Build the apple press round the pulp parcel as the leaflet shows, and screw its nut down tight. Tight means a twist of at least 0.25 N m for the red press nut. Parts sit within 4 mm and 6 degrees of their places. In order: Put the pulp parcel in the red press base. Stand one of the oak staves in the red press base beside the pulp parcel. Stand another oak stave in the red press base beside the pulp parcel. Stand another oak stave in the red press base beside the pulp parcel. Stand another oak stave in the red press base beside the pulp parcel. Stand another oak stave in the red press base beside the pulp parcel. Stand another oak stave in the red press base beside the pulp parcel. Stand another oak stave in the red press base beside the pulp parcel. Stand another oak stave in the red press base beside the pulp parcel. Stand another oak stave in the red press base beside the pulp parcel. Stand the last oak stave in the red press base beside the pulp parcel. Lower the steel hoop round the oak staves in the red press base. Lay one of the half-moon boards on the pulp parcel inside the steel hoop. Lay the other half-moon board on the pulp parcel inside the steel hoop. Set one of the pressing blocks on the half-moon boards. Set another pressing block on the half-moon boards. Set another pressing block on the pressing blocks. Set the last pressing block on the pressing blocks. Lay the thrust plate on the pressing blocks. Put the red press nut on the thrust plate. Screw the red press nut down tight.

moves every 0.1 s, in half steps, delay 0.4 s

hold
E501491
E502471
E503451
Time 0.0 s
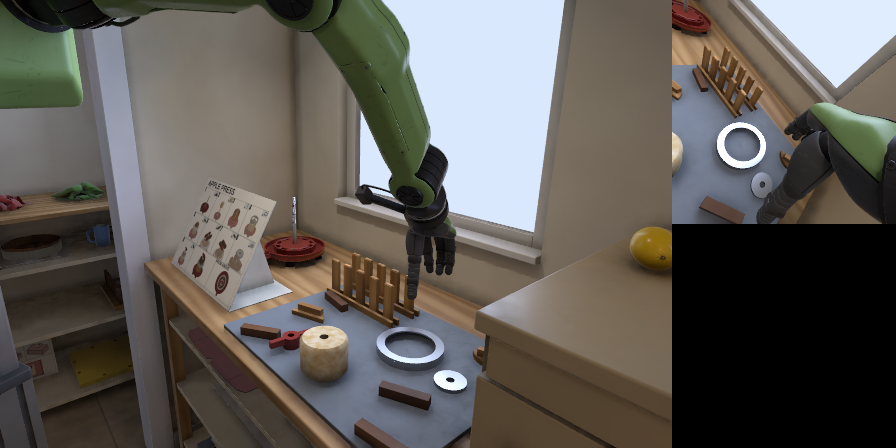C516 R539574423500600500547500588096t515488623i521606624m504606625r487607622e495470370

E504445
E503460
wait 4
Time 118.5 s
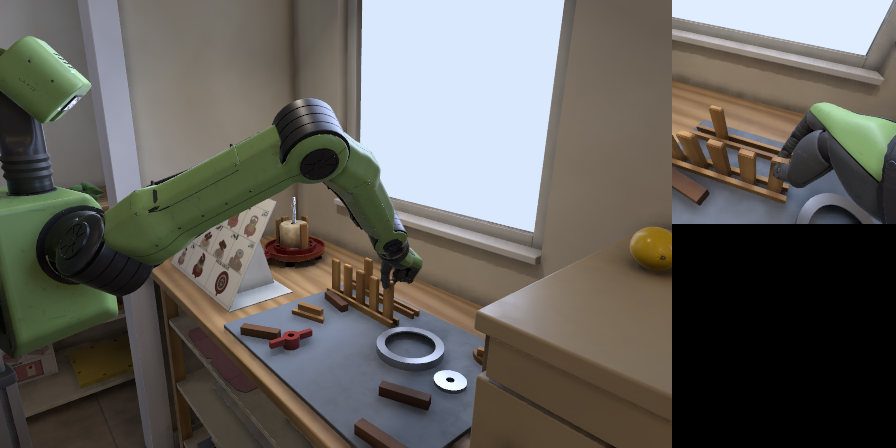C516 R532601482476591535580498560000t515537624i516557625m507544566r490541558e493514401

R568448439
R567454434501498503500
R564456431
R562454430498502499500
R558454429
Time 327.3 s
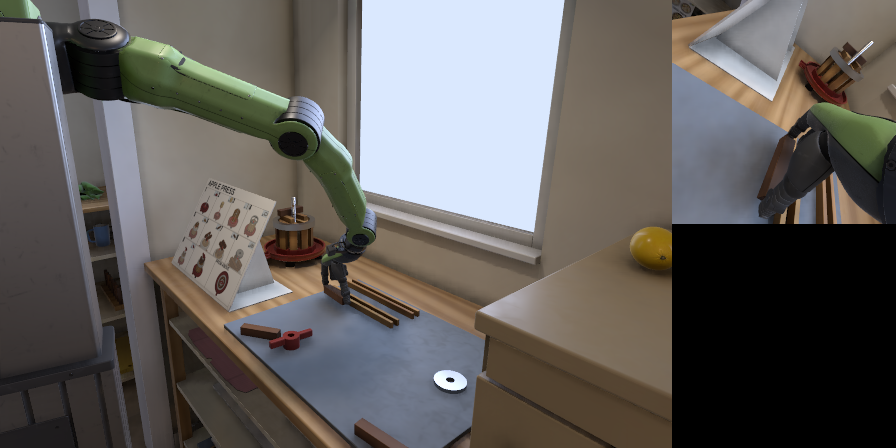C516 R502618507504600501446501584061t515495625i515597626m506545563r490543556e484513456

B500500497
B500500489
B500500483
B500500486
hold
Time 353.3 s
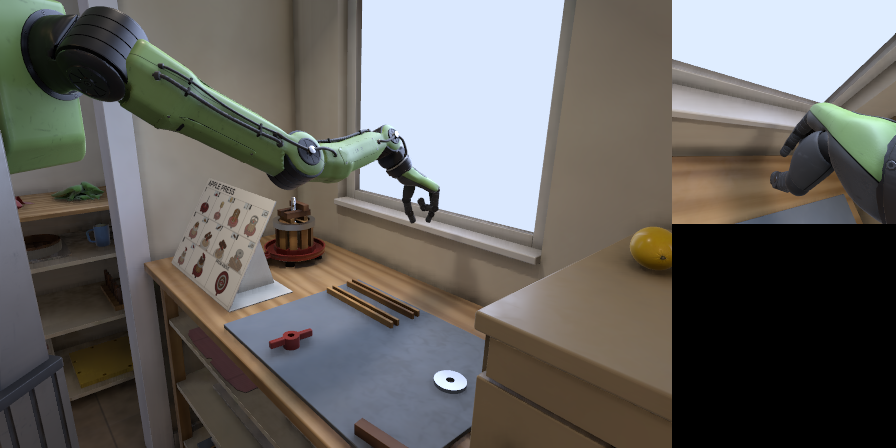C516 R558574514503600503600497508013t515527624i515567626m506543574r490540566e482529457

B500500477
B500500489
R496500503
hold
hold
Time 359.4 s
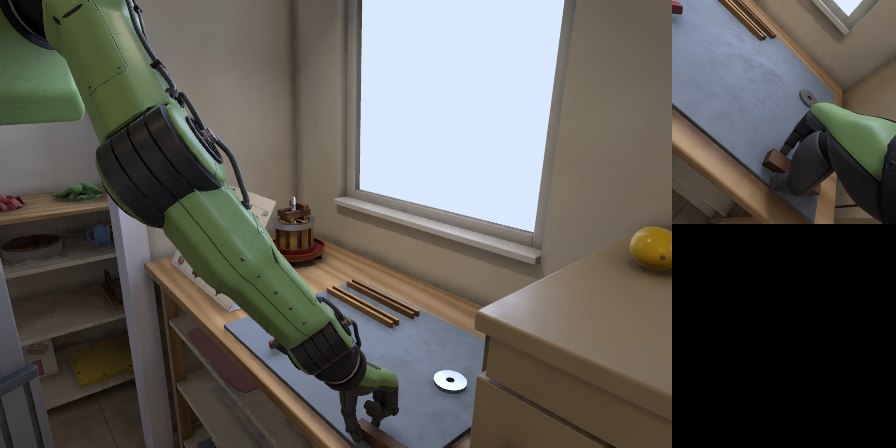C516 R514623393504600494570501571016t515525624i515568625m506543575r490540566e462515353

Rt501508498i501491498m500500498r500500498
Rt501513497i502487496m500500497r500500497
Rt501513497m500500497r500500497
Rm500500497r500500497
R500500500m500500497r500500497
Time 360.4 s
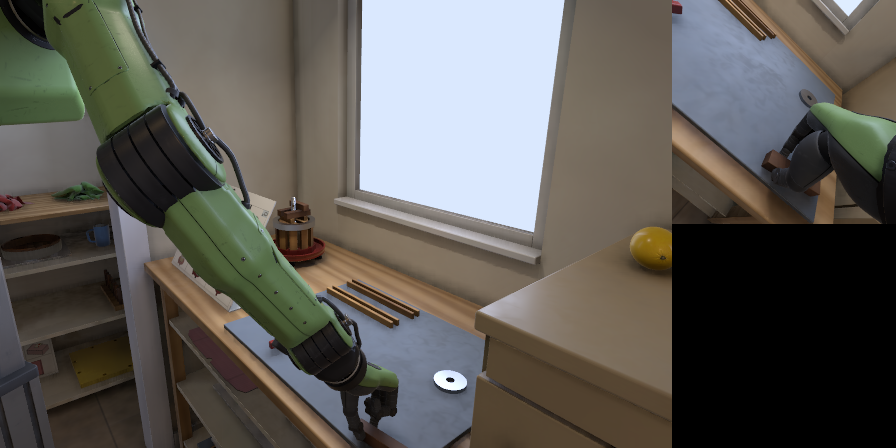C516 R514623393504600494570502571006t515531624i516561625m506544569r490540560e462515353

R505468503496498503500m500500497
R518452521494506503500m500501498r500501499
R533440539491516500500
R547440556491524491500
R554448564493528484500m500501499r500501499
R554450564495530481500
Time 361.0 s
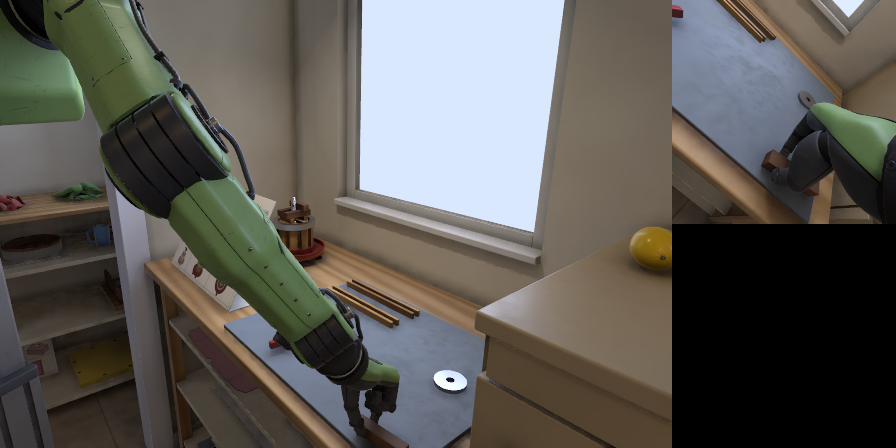C516 R514620393503600493570503572006t515531624i516561625m507544565r490541557e464511352

R551450560497530480500
R550450558499532481500
R551452556502532480500
R554452555501532482500
R557452554503532483500
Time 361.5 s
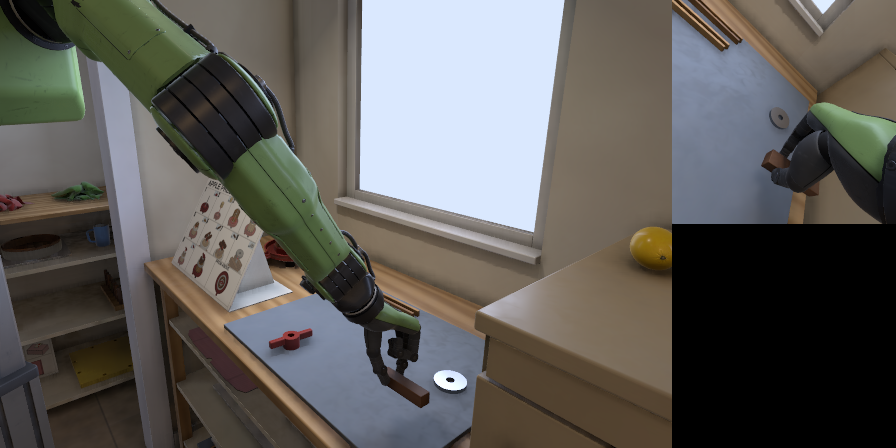C516 R526606406509598485583500555007t515531624i515561625m507545563r490543556e475504356

R557450554503534486500
R559450554504534489500
R565450556505536491500
R568448558505536496500
R572448560506534501500
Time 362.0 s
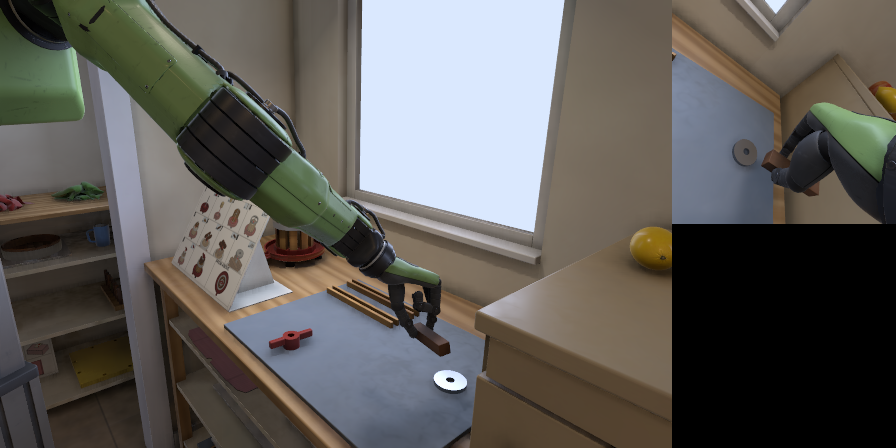C516 R540593420520596482595485529007t515531624i515561625m507546563r490543555e476512365

R574448561506534506500
R573448561509532512500
R571446562512528516500
R562444562513524521500
R548446558515520522500
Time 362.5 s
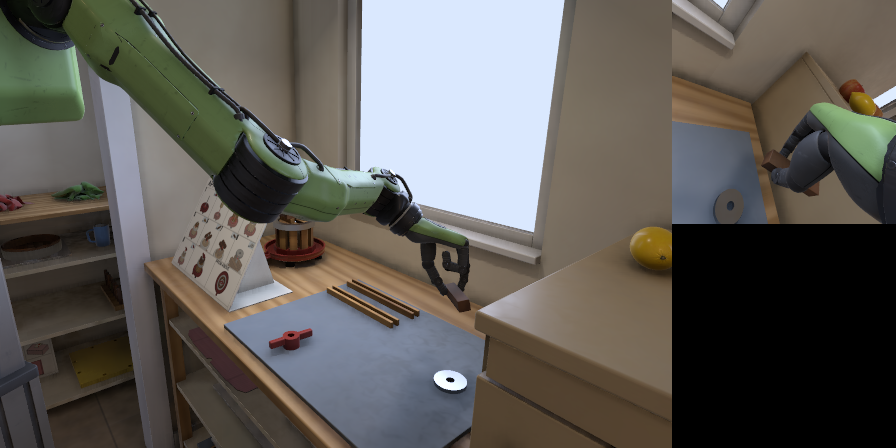C516 R556581435519596480598480497007t515531624i515561625m507546563r490543555e480524387

R524464539511510513500
R507484513504504505500
hold
R500498496501500498500
hold
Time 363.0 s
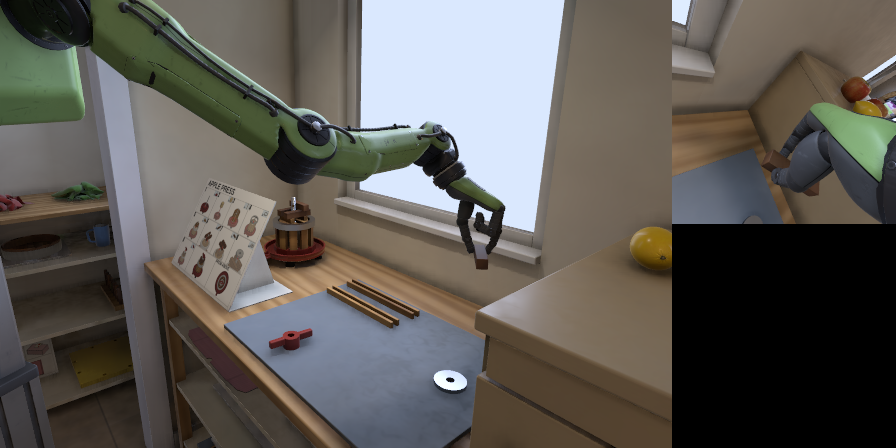C516 R572568452498599487596499472007t515531624i515561625m507546563r490543555e489516421

B500500504
B500500513
B500500524
R498498503 B500500534
B500500543
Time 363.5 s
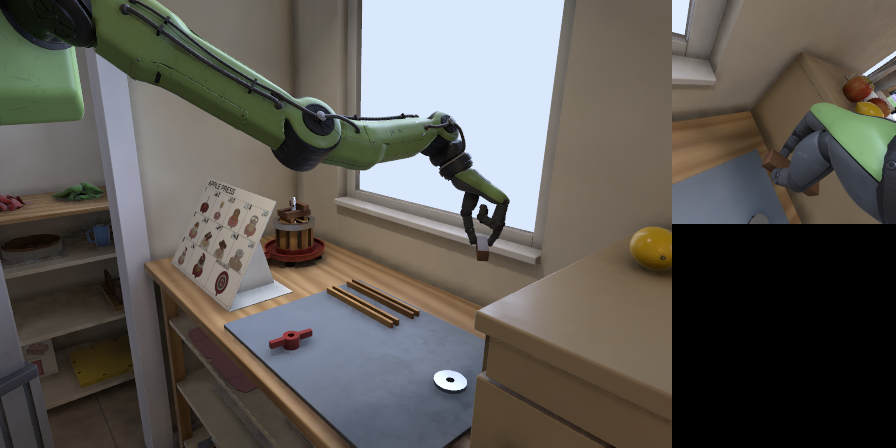C516 R573566454496599489595501470007t515531624i515561625m507546563r490543555e490514423

R497500505 B500500551
B500500559
B500500566
R499498502 B500500572
B500500576
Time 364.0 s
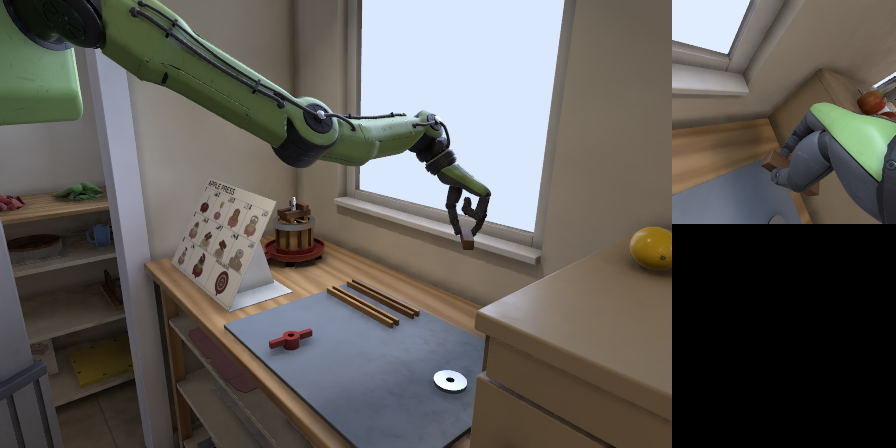C516 R568566472497599489598501479007t515531624i515561625m507546563r490543555e488514434

B500500580
B500500583
R497500500500498500500 B500500585
B500500585
B500500584
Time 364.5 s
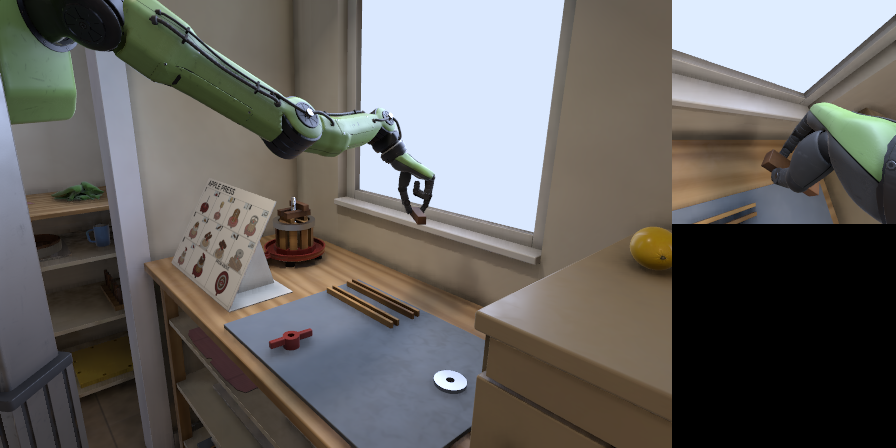C516 R548566518499599489600501503007t515531624i515561625m507546563r490543555e480514461

B500500582
R500498500 B500500579
B500500575
B500500569
B500500562
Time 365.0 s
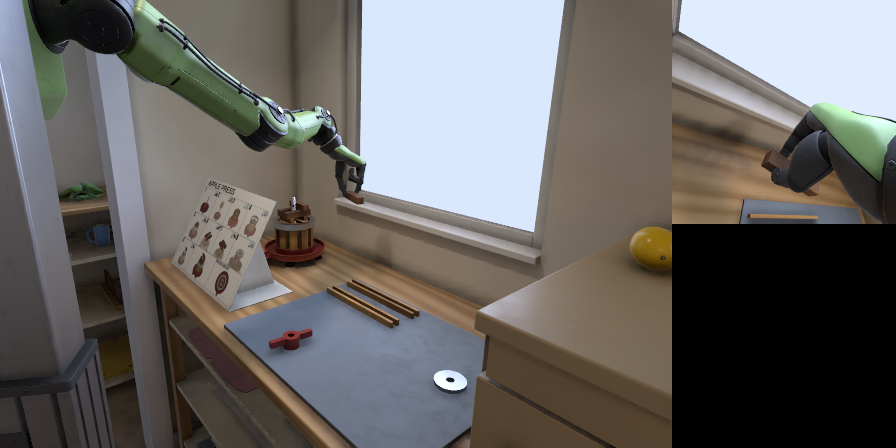C516 R508567565503599489594501534007t515531624i515561625m507546563r490543555e460514490

R502498498 B500500555
B500500547
B500500538
R502500500 B500500528
B500500519
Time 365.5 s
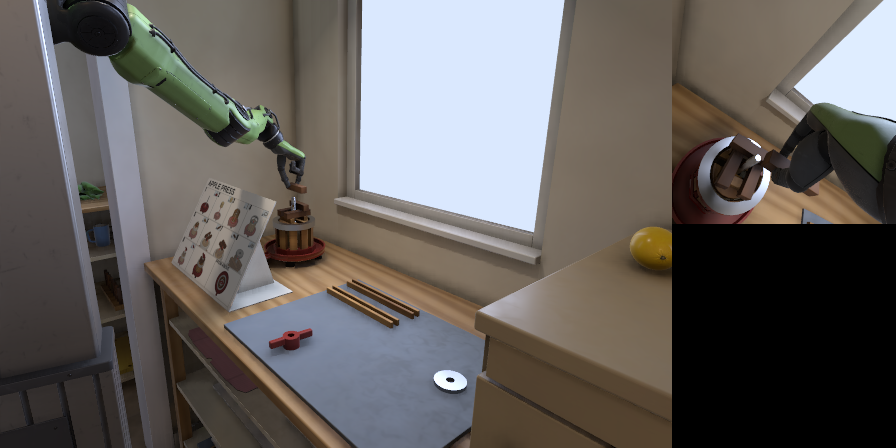C516 R464566595506599490582501557007t515531624i515561625m507546563r490543555e437514510

R502500500500502500500
R504500498
hold
hold
hold
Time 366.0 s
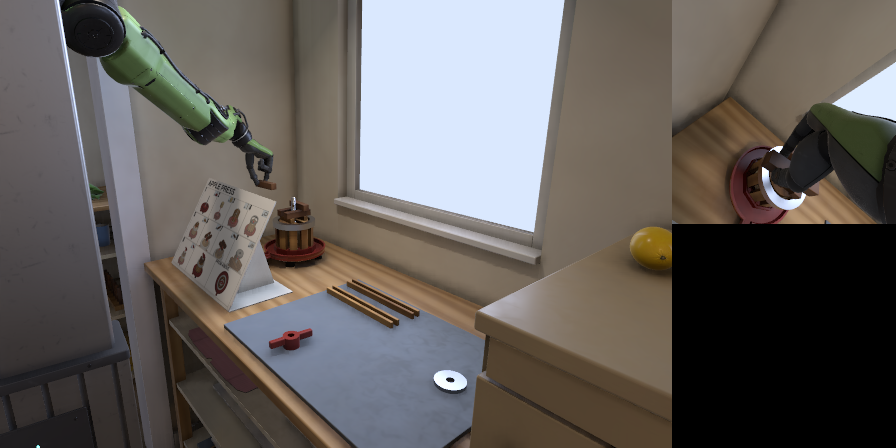C516 R440566605507599491574501567007t515531624i515561625m507546563r490543555e424514518

hold
R500502500
R500508500e500510500
R500514500e500516500
R500514500e500516500
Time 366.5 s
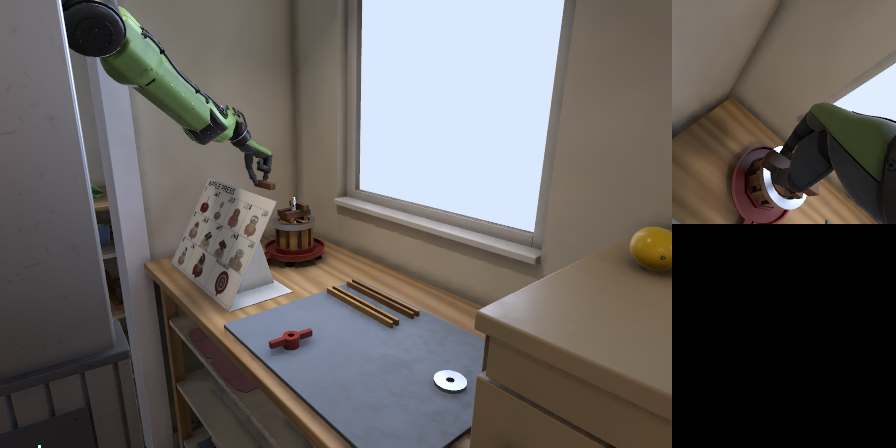C516 R440567605507599491574501567007t515531624i515561625m507546563r490543555e424514518

hold
hold
hold
R530510485498508496500
R563520474496514494500
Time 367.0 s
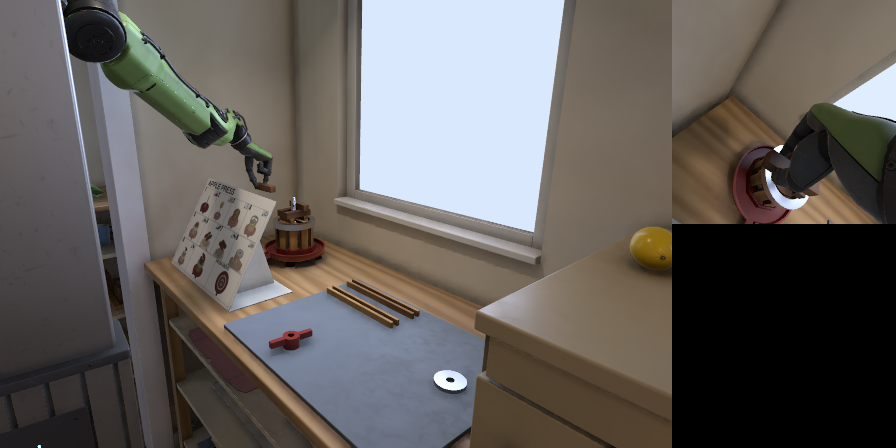C516 R440569605507599491574501567007t515531624i515561625m507546563r490543555e424517518

R581524467494518492500
R577520468496516492500
R547512476498510494500
hold
hold
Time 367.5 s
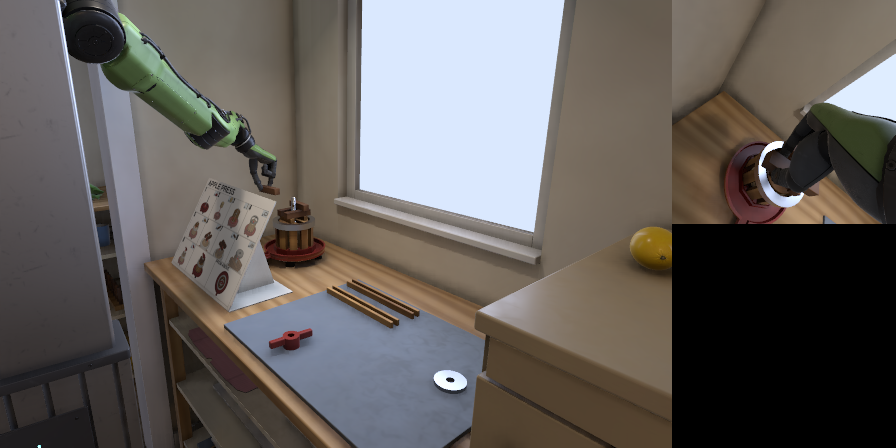C516 R446571602509599489578500563007t515531624i515561625m507546563r490543555e426517517

hold
R500500500
hold
R504510504500500502500
R508530510502498506500
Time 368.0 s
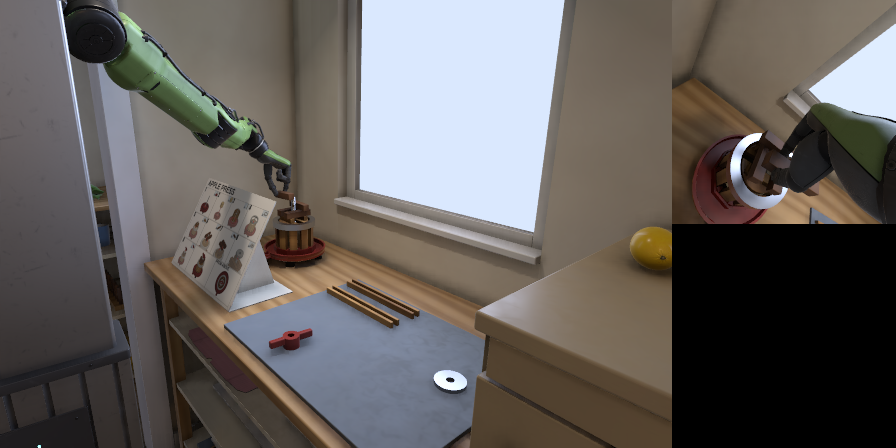C516 R457574598511598486582498557007t515531624i515561625m507546563r490543555e430516516

R510542512504496508500
R508536508506498506500
R506526504504498504500
R504522500504498504500
R502514500
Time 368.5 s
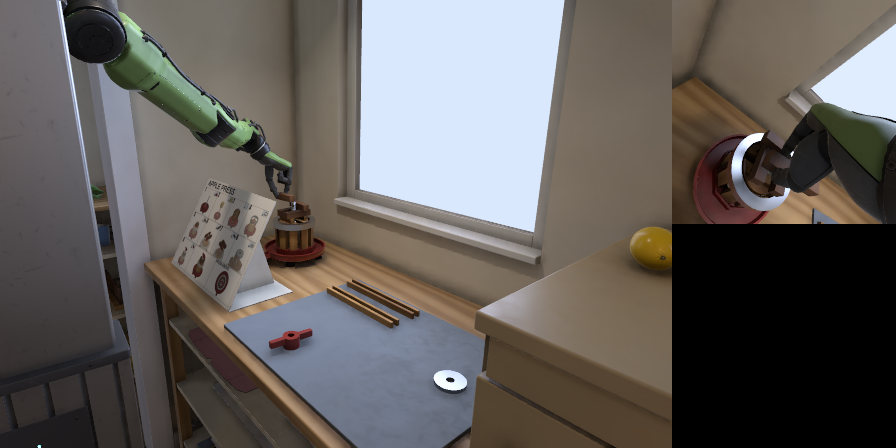C516 R458577599509599487582500557007t515531624i515561625m507546563r490543555e428515517

hold
R500502500
hold
hold
Rt500506498i501494498
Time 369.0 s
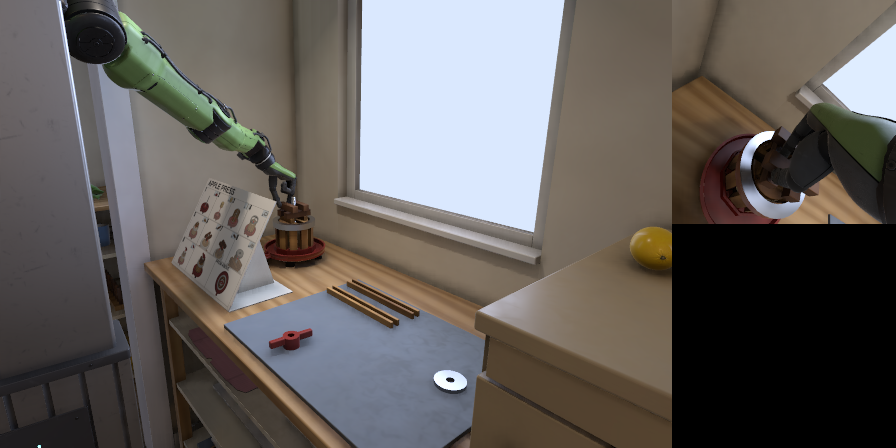C516 R459584600506599490581501559007t515531624i516561625m507546563r490543555e425513519

Rt499500500i500499500
Rt500498500i500502500
Rt500497500i500503500
Ri500503500
hold
Rm500500503r500498504
Ri500501500m500498506r500497506
R498492500m500498508r500498508
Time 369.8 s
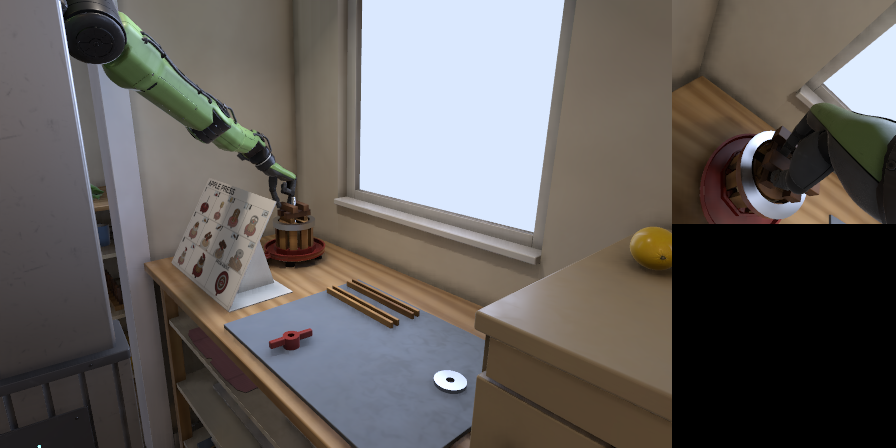C516 R459584600506599490581501559011t515528624i516564625m507546563r490543555e425513519

R498480500498502498500m500499504r500499506
R500462500496504496500m500500502r500500504
R500448500494504496500m500500502r500500502
R500452502496502496500
R498472500m499500502r500500501
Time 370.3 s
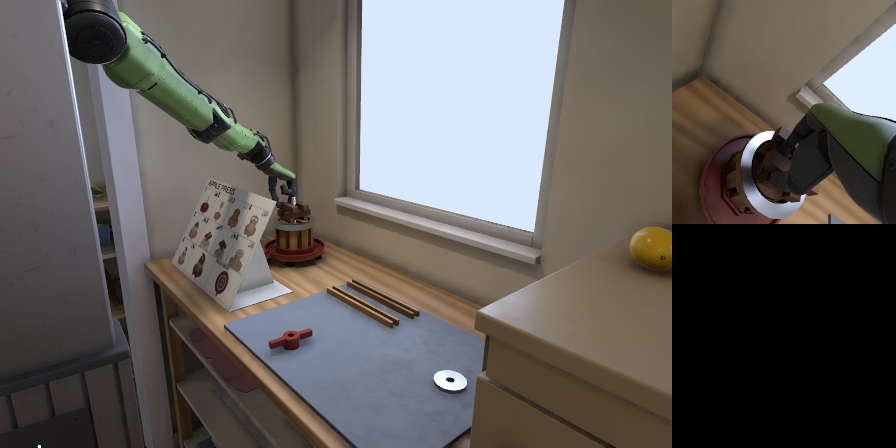C516 R459583600506599490581501559012t515528624i515566625m507543569r490540562e425514519

Rm499500502
Rm500500502
Rm500500502
R500500500t500498500i499502500m500500502
Rt500490502i500512502m499501510
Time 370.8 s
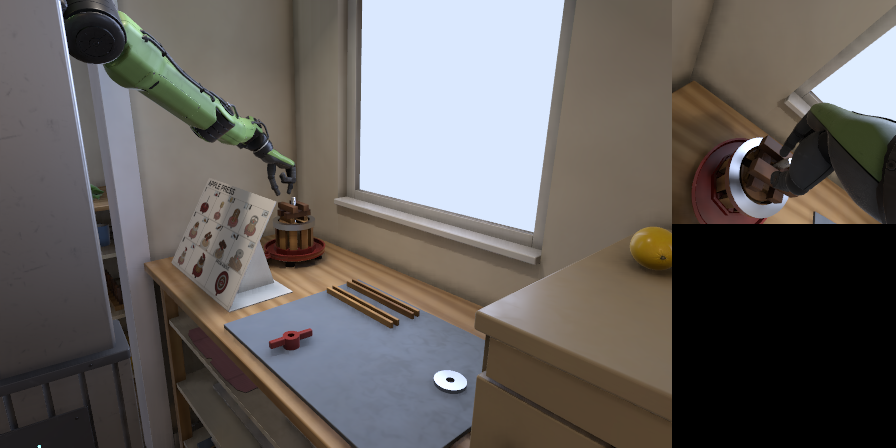C516 R459574600509599487582500557012t515528624i516566625m506543572r490540566e428513519

Rt500477502i502525502m498514535
Rt501469500i506532499m498537547
Rt501470497i507526497m499558539
Ri506515497m502544517
Rm502527502
Rm502512499
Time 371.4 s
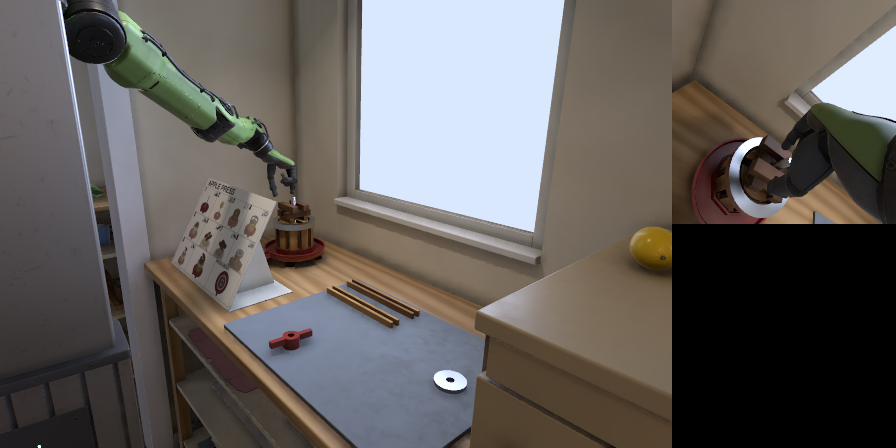C516 R459574600509599487582500557039t514512626i516585628m505548598r490540566e428513519

hold
Rt500501500i500497501m500498500
R500470502498502498500t500509501i500488501m500488500
R498428508498502496500t500515501i500486501
R498398510498502496500t499515501i500489500m500488500
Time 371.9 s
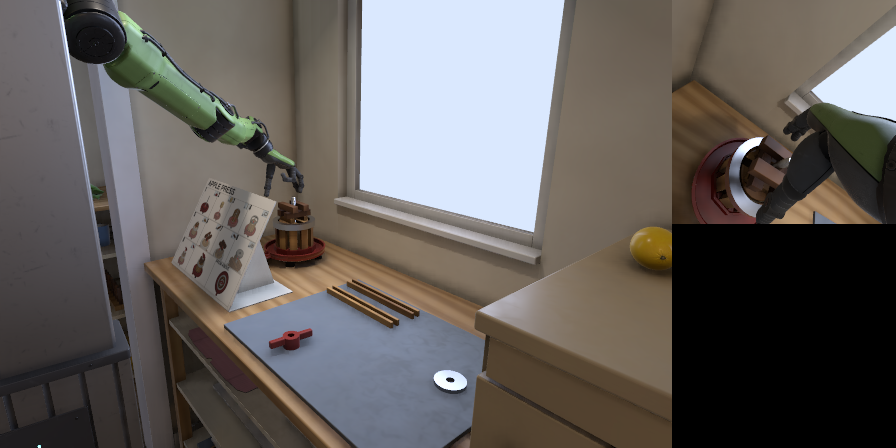C516 R459574600509599487582500557096t515488623i523605624m506605625r490540566e428513519

R498392506498502496500t499503501i500502500m500499500
R498392502498502498500t500507501i500498500m500495500r500500499
R500392502t500502500r500501500
R500394500t500505500i500498500m500497500
R502394498t500507500i500498500m500497500r500500498
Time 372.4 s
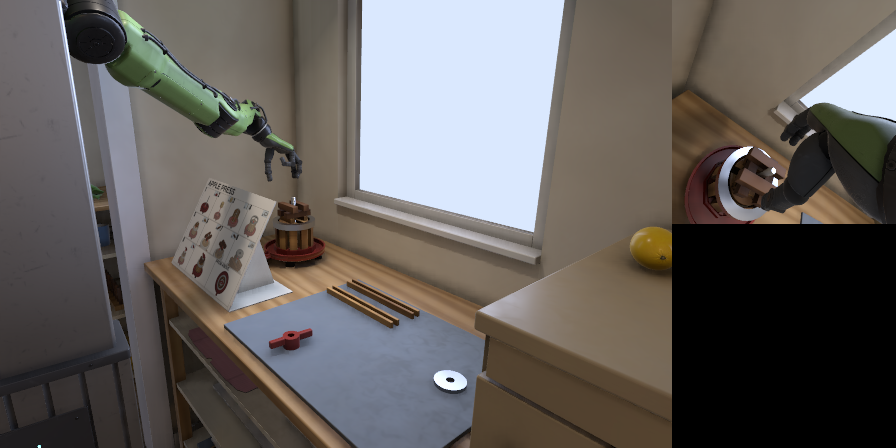C516 R459559602511598486583499556073t515503624i523591626m506592625r490540566e430510519

R500394496500498504500t501512499i500495500m500494499r500500497
R502396494i500495500
R502426494t500494499i501500499m500501500r500500502
R502466496500500502500m500504501
Rt499490500i500502500
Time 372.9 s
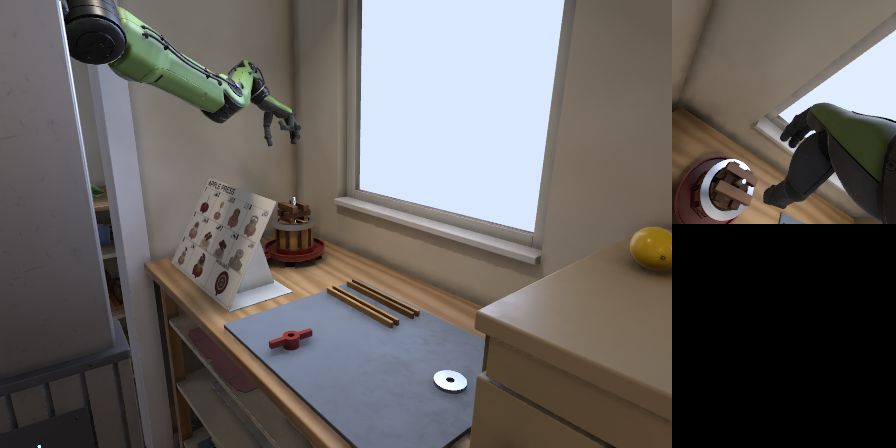C516 R459532602511598485583499555064t515509625i523589626m506588625r490541565e433502522

Rm500502500
hold
hold
hold
R496500498
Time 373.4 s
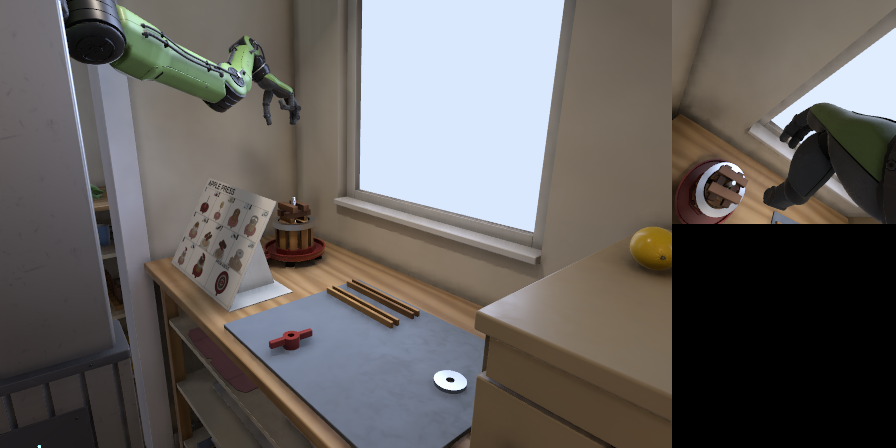C516 R459519601509599485583501556067t515506624i524588625m506588626r490540566e434496524

hold
R498500500
hold
hold
hold
B500500496
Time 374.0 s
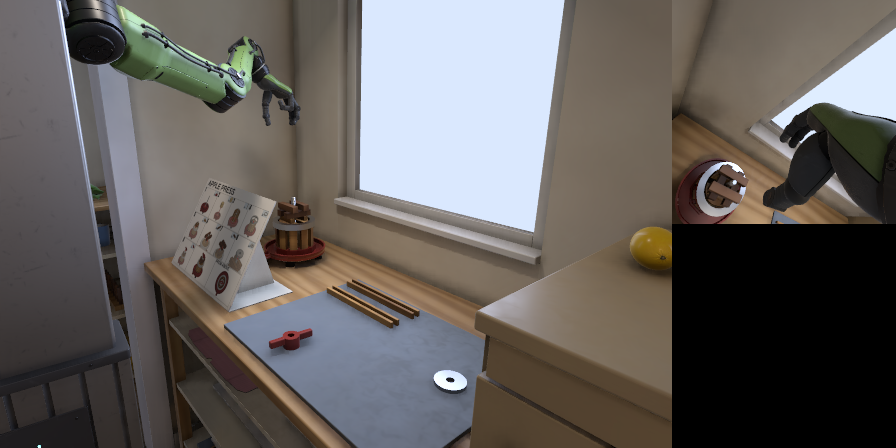C516 R459519601509599485583501556068t515505624i523588626m506588625r490540566e434496524

B500500489
B500500481
B500500473
R504500498 B500500466
B500500459
B500500453
R500498500 B500500447
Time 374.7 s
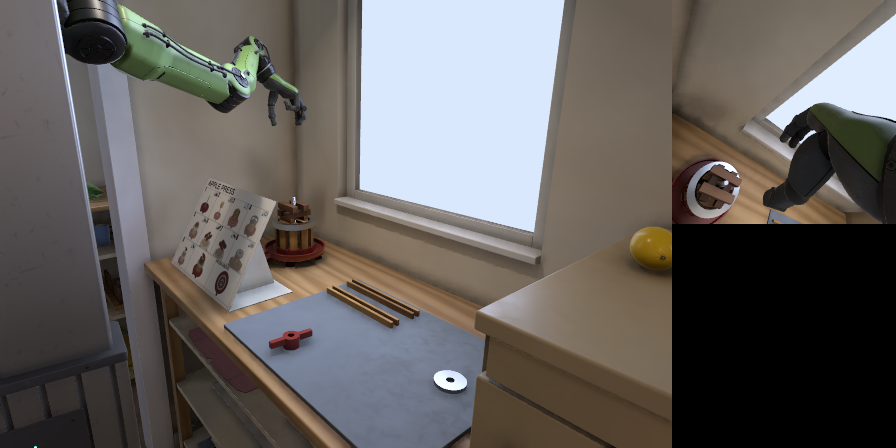C516 R465519598508599485585501553068t515505624i523588626m506588625r490540566e437496522

R502498500 B500500442
B500500437
B500500431
B500500426
B500500423
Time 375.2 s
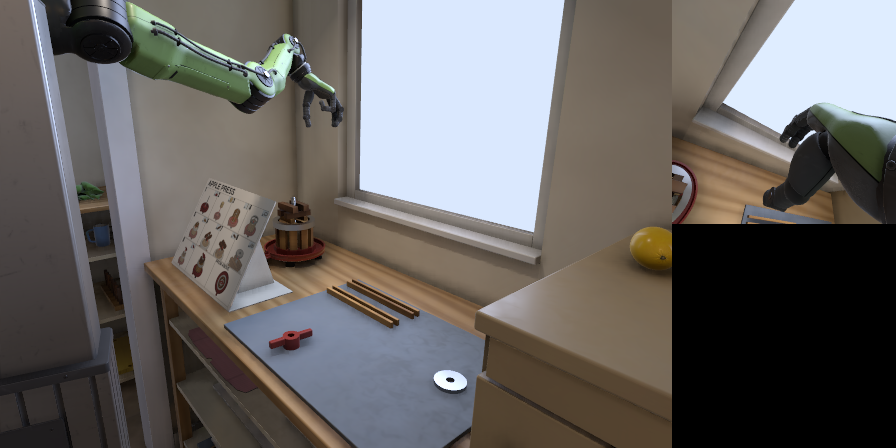C516 R495519580506599484592501538068t515505624i523588626m506588625r490540566e453496511

B500500420
R499500498 B500500417
B500500415
B500500413
R499498498 B500500412
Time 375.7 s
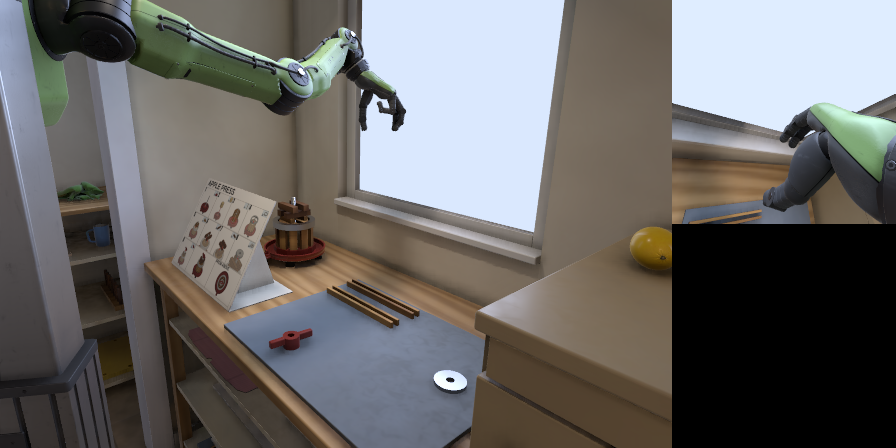C516 R535519543501599483599501513068t515505624i523588626m506588625r490540566e476496488

B500500411
R499498499 B500500411
B500500412
B500500414
B500500416
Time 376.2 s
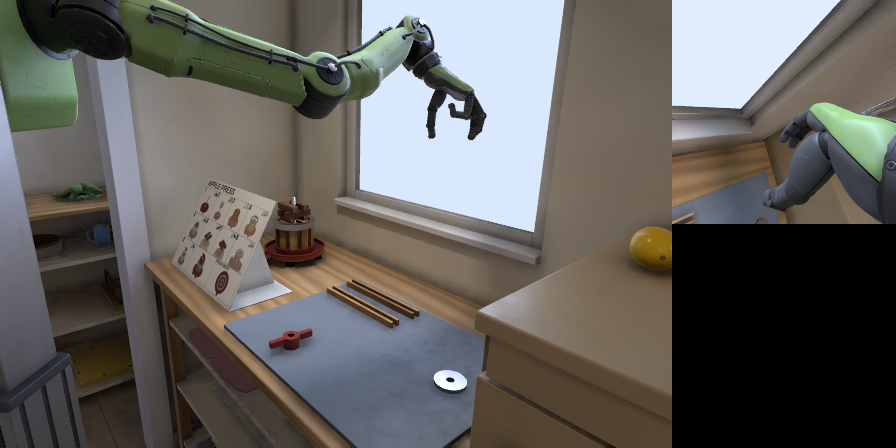C516 R567519487496598483598501482068t515505624i523588626m506588625r490540566e494496453

B500500419
B500500422
B500500427
B500500431
B500500436
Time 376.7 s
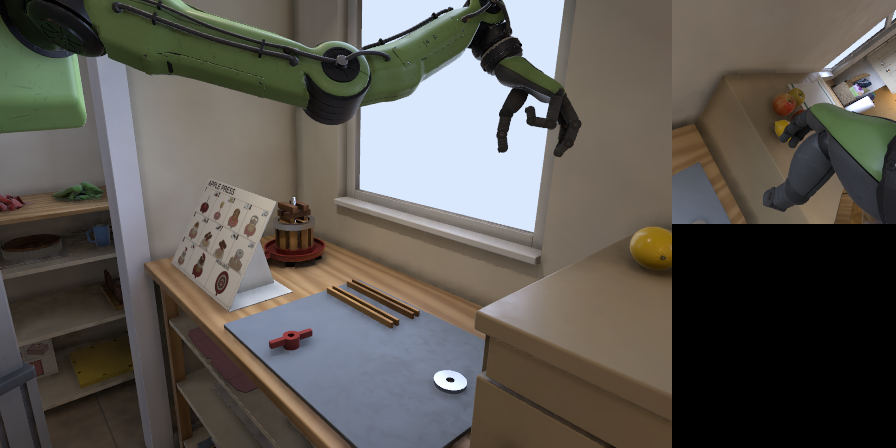C516 R581519424491599485588501452068t515505624i523588626m506588625r490540566e501496414

R497500503 B500500441
B500500447
B500500453
B500500459
R500498502 B500500466
